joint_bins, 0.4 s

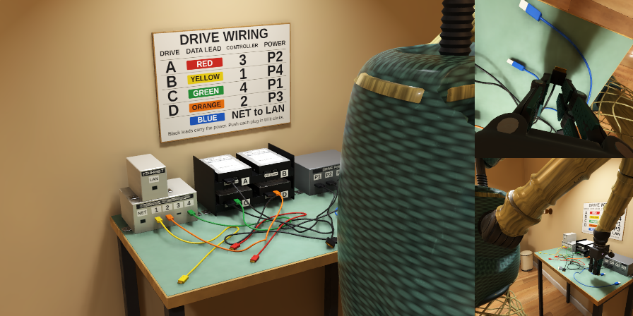R joints 151 46 4 131 -70 -38 137, 530 -344 69, 1 11 -99, -100 6 0, 23. Torso joints 597. Base. Camera -493 692 619, 82 -49 -30, -52 -85 -3

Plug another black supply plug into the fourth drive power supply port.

113 147 153 101 134 89 1 31 128 128 128 128
